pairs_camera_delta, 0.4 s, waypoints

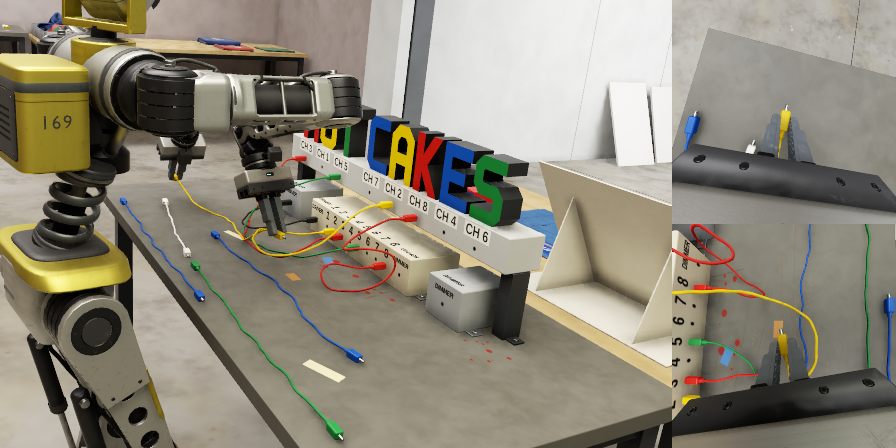R -118 9 1452, 26 96 -7, -74 15 -65, 12. L -416 -129 1886, -31 66 68, 88 -8 47, 12. Base. Camera 557, 8 -95 -31

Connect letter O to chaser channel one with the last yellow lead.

R: position x=+7 y=-48 z=-3 rotation rx=+0.7 ry=-12.7 rz=-4.6 grip=-12 | L: position x=+54 y=-18 z=-60 rotation rx=-1.2 ry=+11.8 rz=+4.1 grip=-12
